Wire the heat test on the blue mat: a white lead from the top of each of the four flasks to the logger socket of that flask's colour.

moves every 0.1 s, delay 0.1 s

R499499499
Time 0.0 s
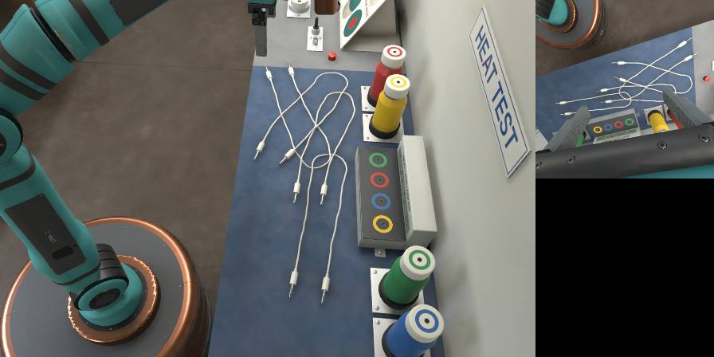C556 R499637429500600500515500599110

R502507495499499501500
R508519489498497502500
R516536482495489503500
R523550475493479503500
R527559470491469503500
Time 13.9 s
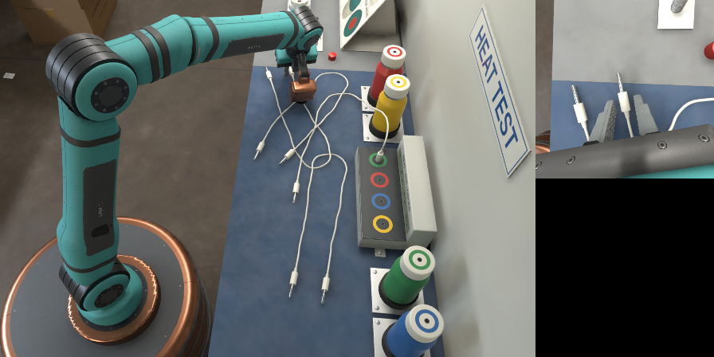C556 R517724498493593535598500517028

R499499499500500499472
hold
hold
hold
hold
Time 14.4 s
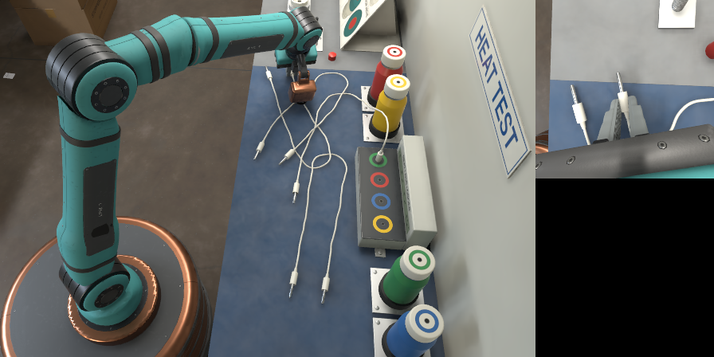C556 R517725498494594535598500517012

hold
R500482498
R501465493500500497500
R507449479499499491500
R512443462496497483500
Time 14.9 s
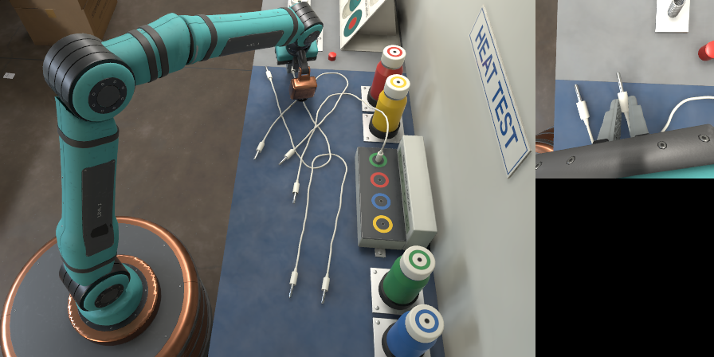C556 R518717497496594535598497518012

R519444445492494475500
R522447435487492469500
R525450429483490465500
R526451426481489463500
R529452424479488464500
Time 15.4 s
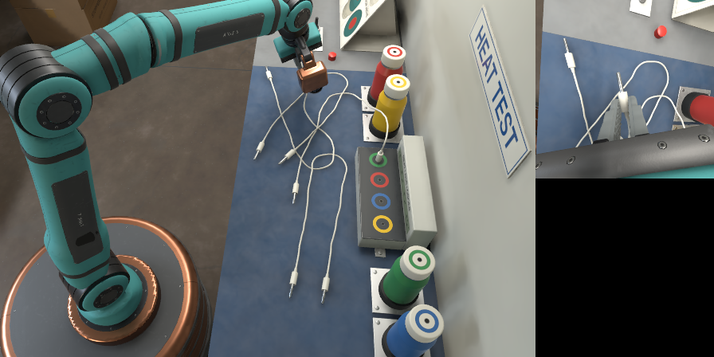C556 R526697473529593521588465531012

R530455422477489465500
R533459421475489466500
R534464420473490468500
R536469419472490470500
R538473418470491473500
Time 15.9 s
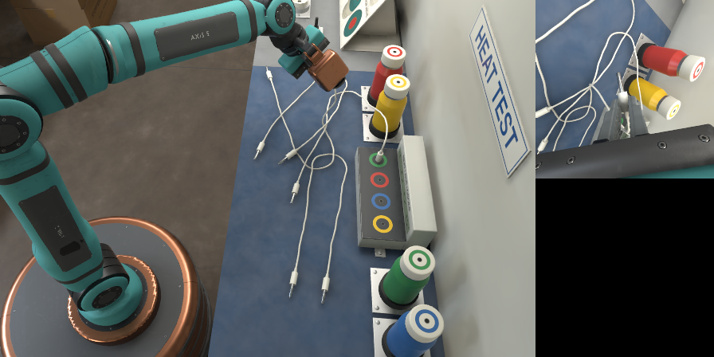C556 R539682443565576500562447558012

R540479419469491475500
R542484419467491478500
R543488420466491480500
R543493421465491483500
R541505426464491487500
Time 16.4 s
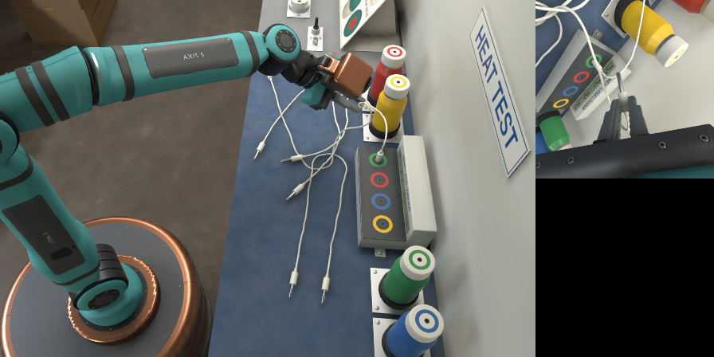C556 R555676412585550483539463584012

R538520434465490492500
R529542452469490498500
R520560470475491503500
R511563485484494504500
R506555494
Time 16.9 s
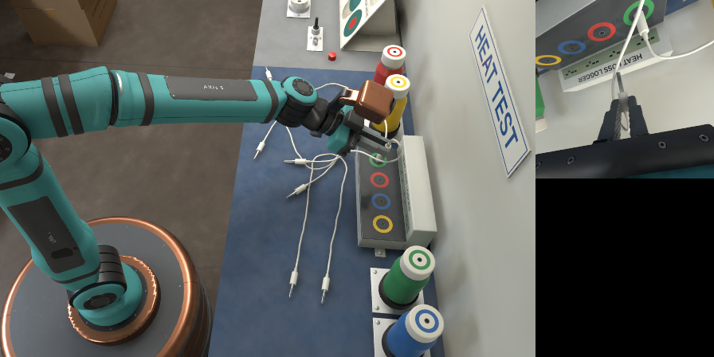C556 R566691394589539477527497596012

R503536497
hold
hold
hold
R499499499
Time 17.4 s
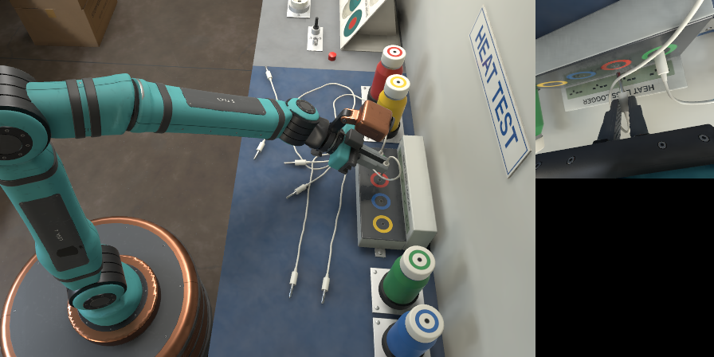C556 R567700394589539477526500597012

hold
R499499499500501500500
R499498499500507500500
R499498499500514500500
R499498499500520500500
R499499499500523500500
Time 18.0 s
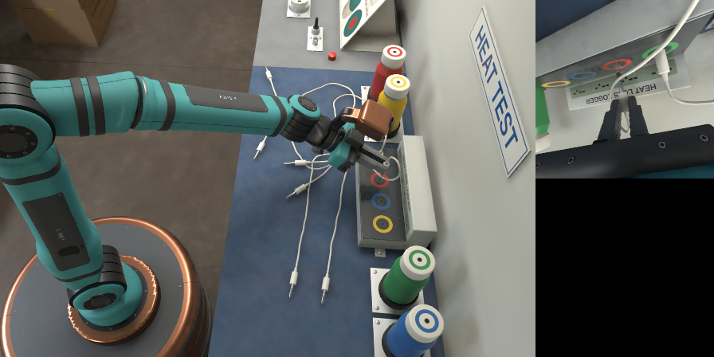C556 R567700393586540467536500593012

R498500499500525500500
R498499499500525500500
R498499499500525500500
R498499499499524500500
R498499500499517500500
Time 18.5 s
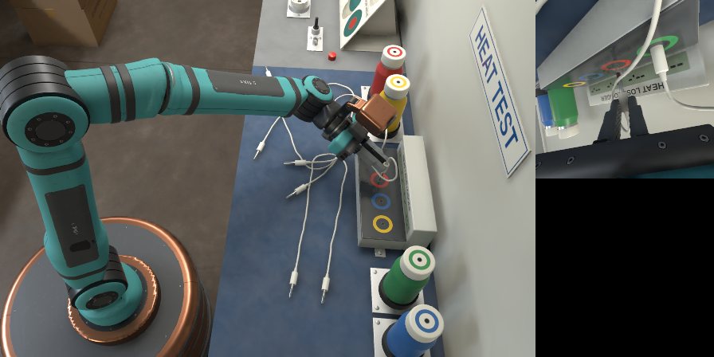C556 R567700393571540442564499577012

R498499500499510500500
R498498499
hold
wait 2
R500501499
R500503499
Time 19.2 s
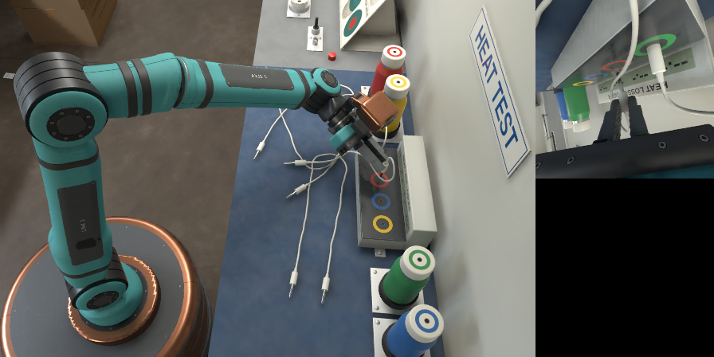C556 R567700393565539435570500571012

R500505499
R500507499
R499508499
R499509499
R499510499
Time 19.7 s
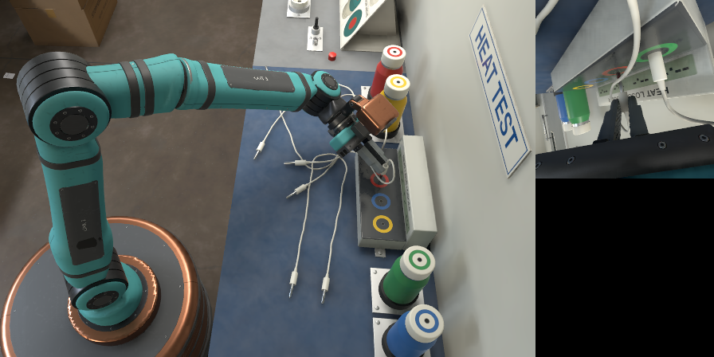C556 R567703393565539435570500571012

R499510500
R499511500
R499511500
R499513499
R499513499
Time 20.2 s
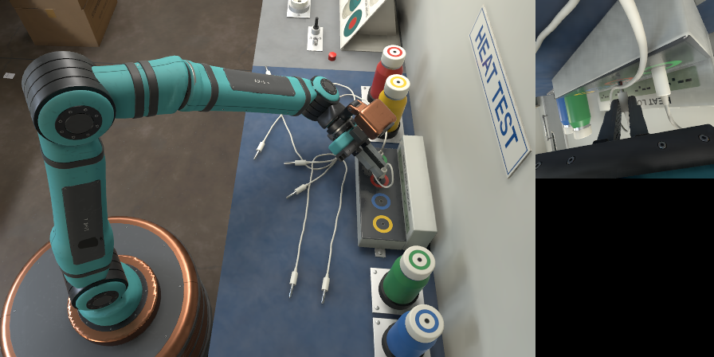C556 R567707393566538435570500571013

R500515499
R500516499
R500514499
hold
hold
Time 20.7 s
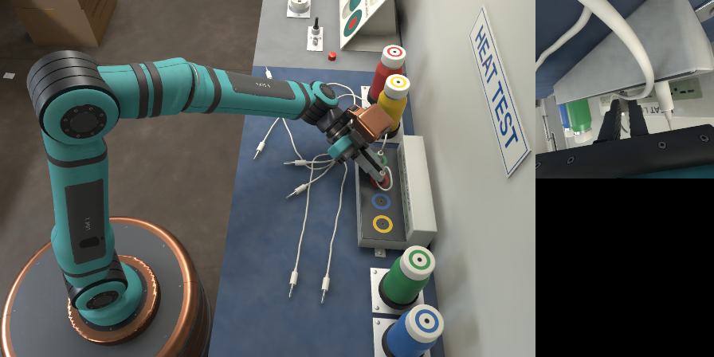C556 R567710393566537435570500571012

hold
R500502499
R500498499
R500497499
R500497499502500501500
R500498499
R500499499501500500517
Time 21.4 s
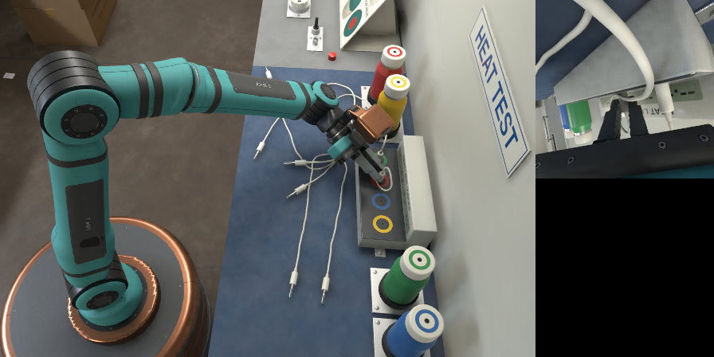C556 R567710393565539435571500571012

hold
hold
hold
hold
hold
R487491509
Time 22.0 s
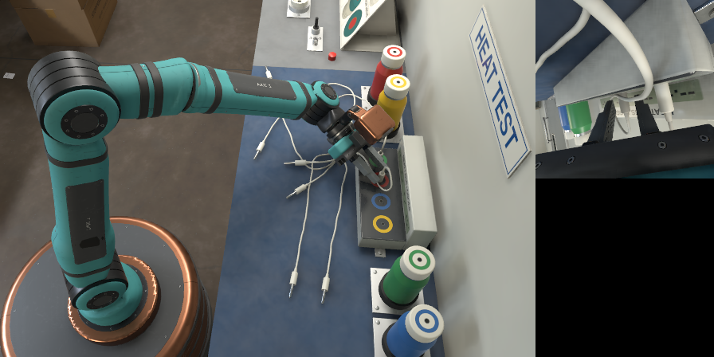C556 R567711393565539435571500571029

R475483516499499502500
R464474508494496512500
R462470491488493523500
R468472472483490533500
R474476462481488539504
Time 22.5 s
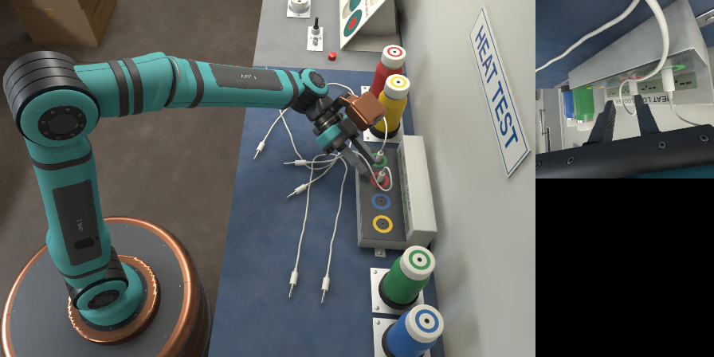C556 R556702393561544435565520574029

R479481458481486542500
R481484456482484544505
R481488455485483545500
R481492454487481545504
R481497454489479546500
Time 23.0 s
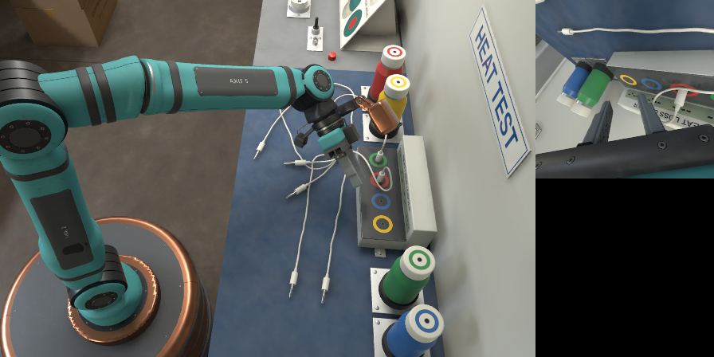C556 R549697377544560433523564573042

R481500454491477546504
R481504455494475546500
R481508455497473545504
R480511456500471544500
R480513456503470543504
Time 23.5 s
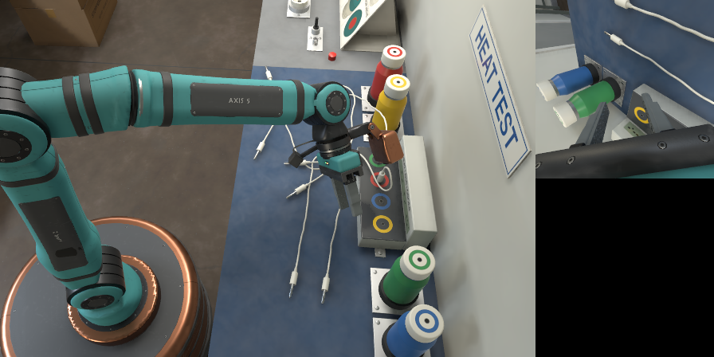C556 R542699360523576439459564564050

R480515457505468542500
R481517458508467541500
R481519459511466539500
R481520459513467536500
R482521459513472529500
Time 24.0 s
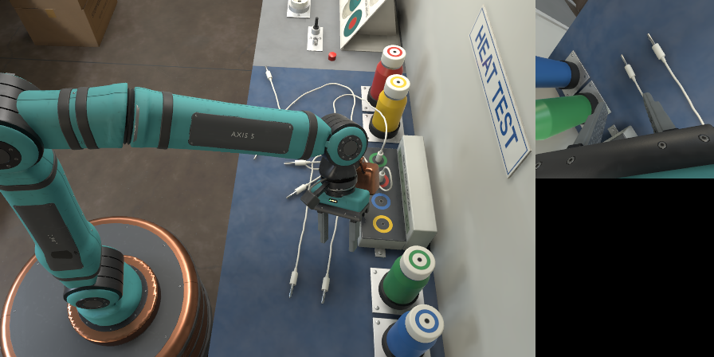C556 R534706343502589454410522539054

R483520461511480522500
R487515471507489514500
R492508483504495507500
hold
hold
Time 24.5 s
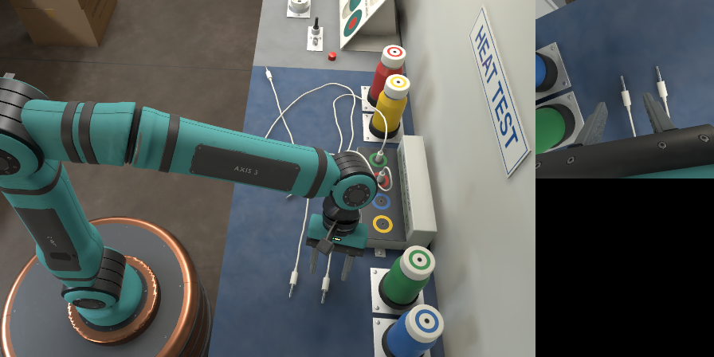C556 R530712333491592463403500523054

hold
hold
R500508500499500500474
R500518500
R500526500
R500528499
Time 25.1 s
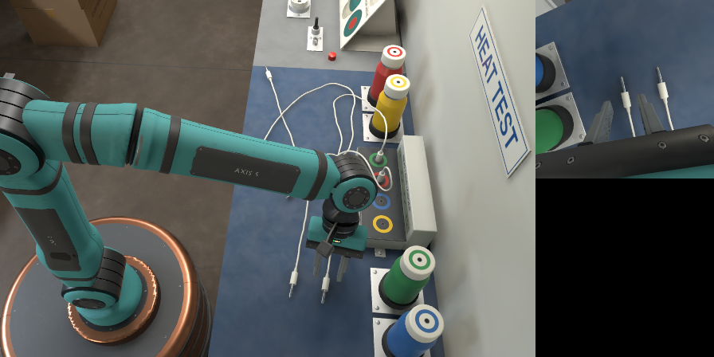C556 R530715333491592462403500523028

R499526499
R499521500
R500513500
hold
R499502500
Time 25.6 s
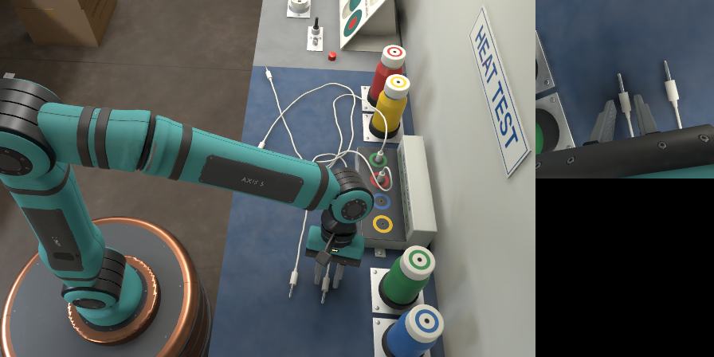C556 R530724333491592462403500523028

R499500500500500500471
hold
hold
hold
hold
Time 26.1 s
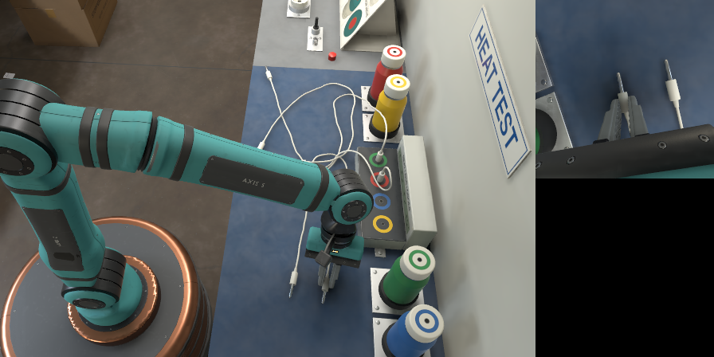C556 R530725333491592462403500523012

hold
hold
hold
hold
R500482501501500498500
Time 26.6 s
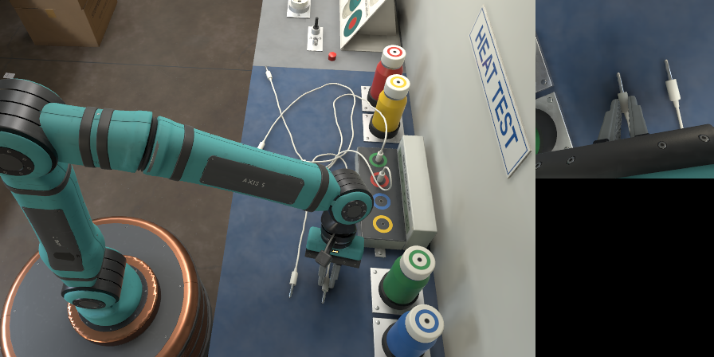C556 R530725333491592462403500523012

R501465503503500496500
R504450511511502490500
R506445520521503484500
R510447528529504479500
R511450532533504477500
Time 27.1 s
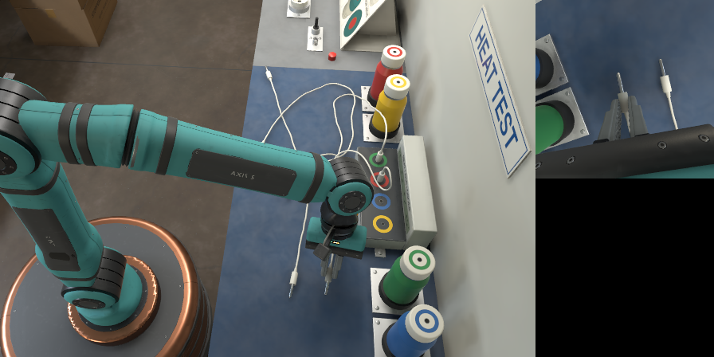C556 R532711337500597474404507525012

R513452534534504476500
R514453535535505475500
R517452536535506474500
R520452538535506474500
R525453541534507474500
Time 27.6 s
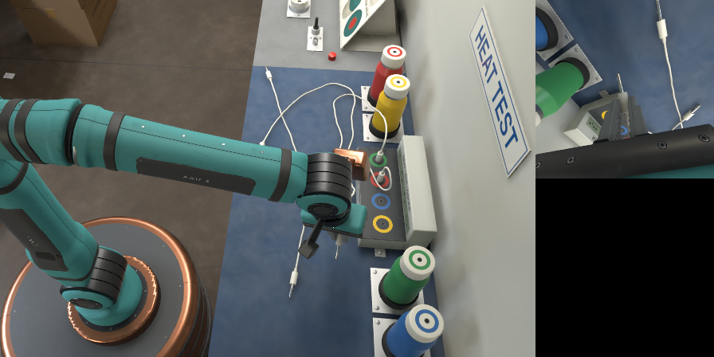C556 R537693350531594517411523538012

R530456544535508475500
R538462548536510476500
R545471550537512478500
R551488550537515482500
R551506546537518487500
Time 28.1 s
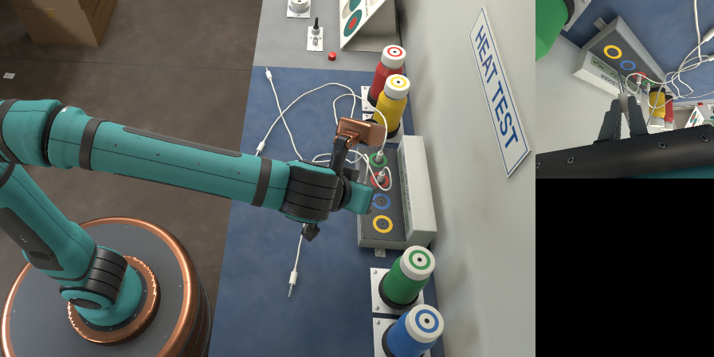C556 R551678368561563548425526560012

R542532534533520494500
R529555521528521501500
R516563510519516504500
R508559505
R503541502
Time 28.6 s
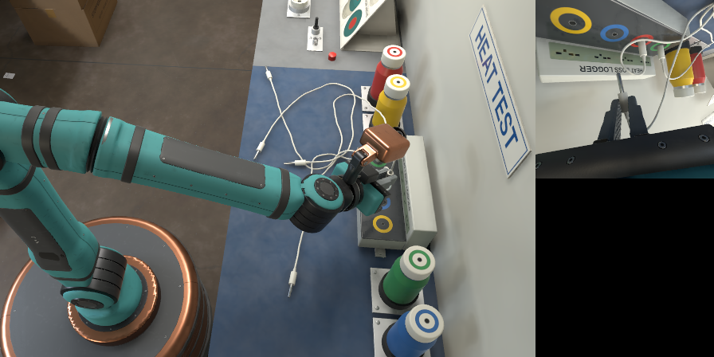C556 R565693379576540551443502582012

hold
R500509501500501500500
hold
R499500500
hold
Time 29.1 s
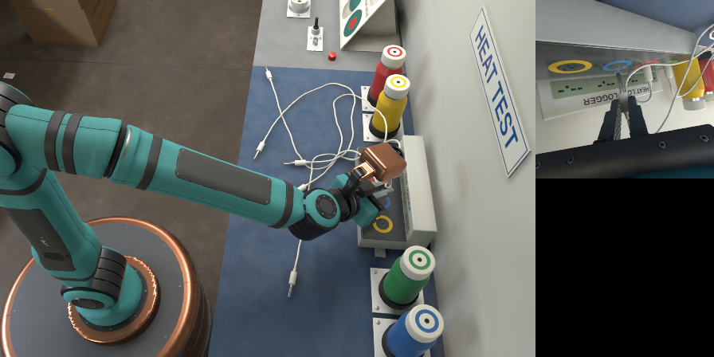C556 R565701379577540550445500584012

hold
R499500500
R499503500
R499505500
R499507500
R499508500
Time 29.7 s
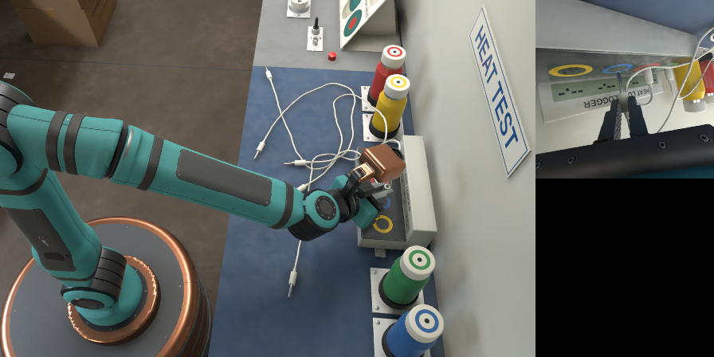C556 R565702379577540550446500584012

R499510500
R499510500
R499511500
R499511500
R499511500
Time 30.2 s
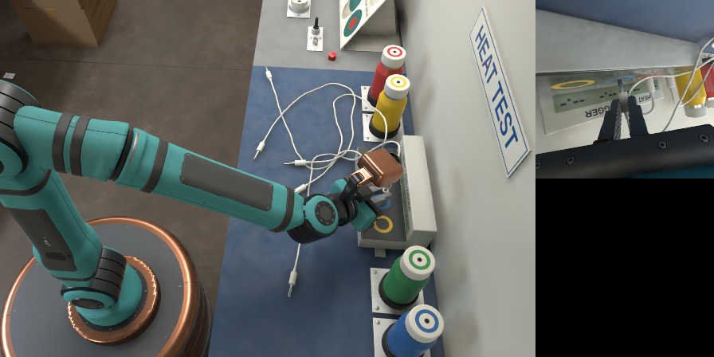C556 R565706379577539550446501584012

R499513500
R499513500
R499514500
R500516500
R500513500
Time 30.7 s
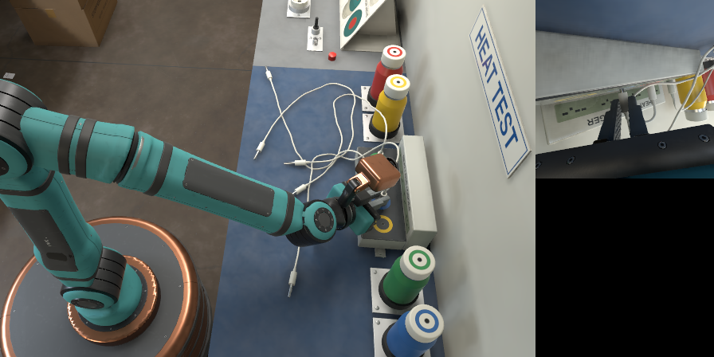C556 R565710379578538550445500584012

hold
hold
hold
R499502500
R499498500
R499497500
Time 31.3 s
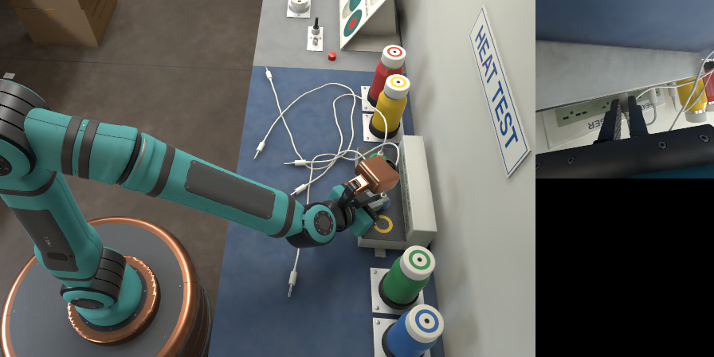C556 R565711379578538550445500584012

hold
R499498500
R499498500500500500518
hold
hold
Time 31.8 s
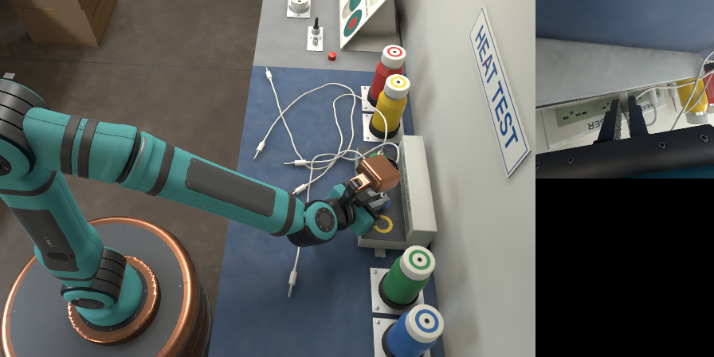C556 R565711379577540550445500584025

hold
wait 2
R486493492
R472486487500498500500
R454476495500493502500
R443470510500486505500
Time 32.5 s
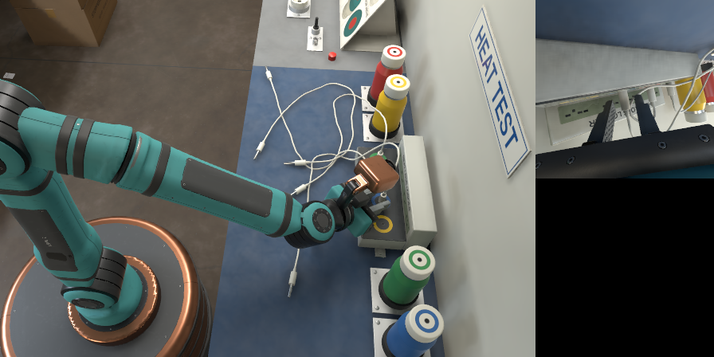C556 R561708377577540551445500583030

R440470530498478510500
R441473543495472515504
R444479548491470520500
R445486548486471524504
R447492545482474526500
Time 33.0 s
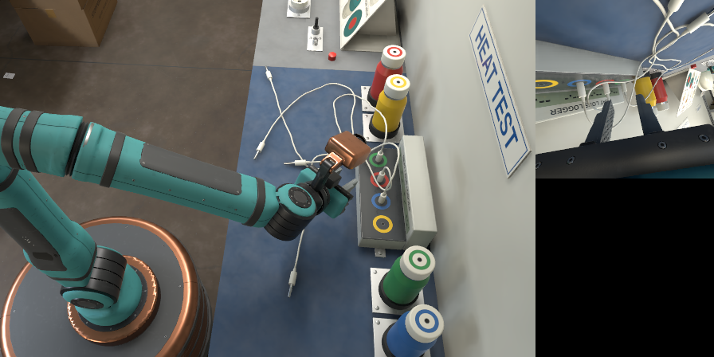C556 R539698390551553568423493563038

R450498542478477526504
R453504538475480525500
R455508535472483524504
R458511532470486522500
R460513530467488520505
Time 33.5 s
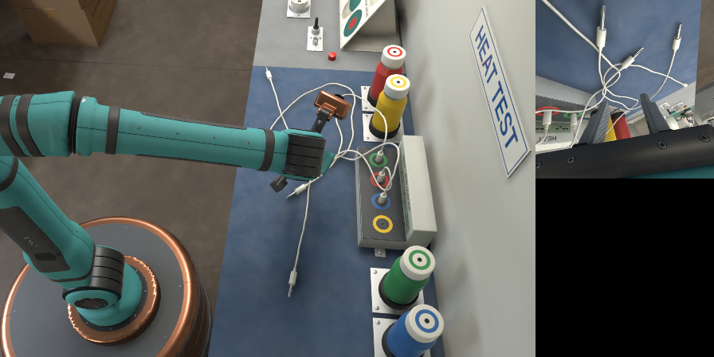C556 R521699406510582556412481544046

R462514528465489517500
R464514526464491515504
R466514524463493511500
R468514522462494508500
R470514522461494504500
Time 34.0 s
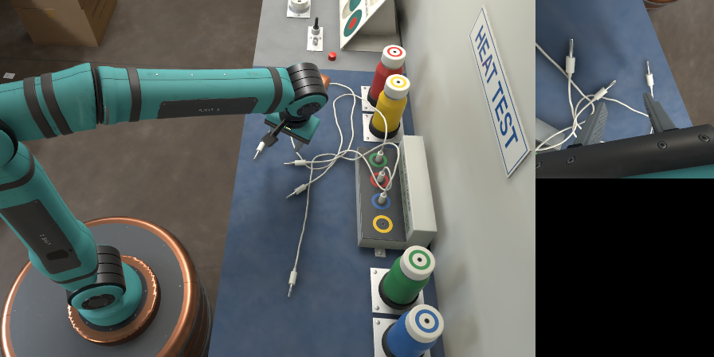C556 R507705416486598512411482542055

R471514522462494501500
R471515524468494499500
R472515524475494499500
R479511518485495499500
hold
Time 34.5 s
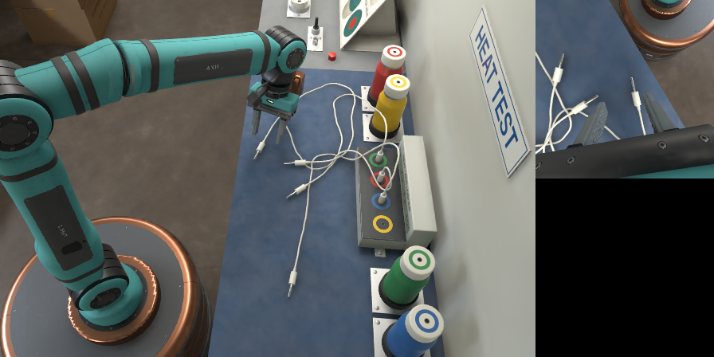C556 R496711425485593468408499539055

hold
hold
hold
R499508500500500500473
R499517500
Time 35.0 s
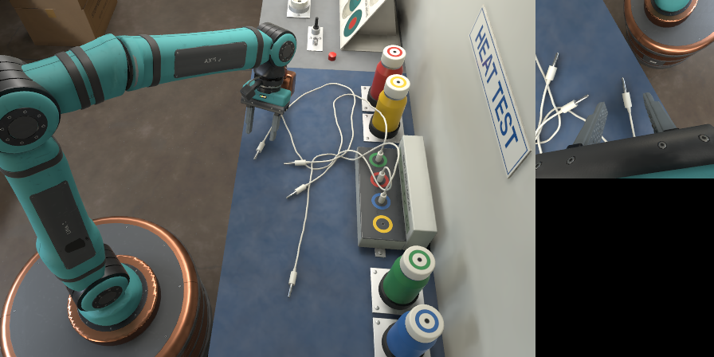C556 R494713427486592464407500537055

R499525500500501501500
R499528501
R499525500
R498521500
R498513500
